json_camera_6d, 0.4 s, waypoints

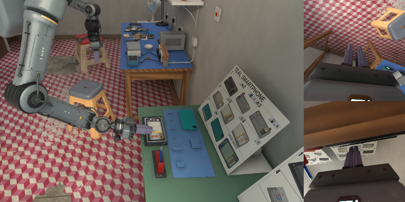R -11 132 996, 96 14 23, -10 -58 81, 2. L -342 -260 1360, -3 82 57, -31 -55 77, 15. Base. Camera 721, 3 -82 -58
{"right": {"position": [-0.011, 0.132, 0.996], "rotation": [-0.245, 0.803, 0.544, -0.104, -0.580, 0.808], "gripper": 0.002}, "left": {"position": [-0.342, -0.260, 1.360], "rotation": [-0.951, 0.152, -0.268, -0.306, -0.554, 0.774], "gripper": 0.015}, "base": [0.000, 0.000, 0.000]}

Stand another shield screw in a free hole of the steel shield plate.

{"right": {"position": [-0.012, 0.135, 0.998], "rotation": [-0.249, 0.802, 0.543, -0.103, -0.579, 0.809], "gripper": 0.006}, "left": {"position": [-0.341, -0.260, 1.360], "rotation": [-0.952, 0.148, -0.267, -0.304, -0.553, 0.776], "gripper": 0.015}, "base": [0.000, 0.000, 0.001]}
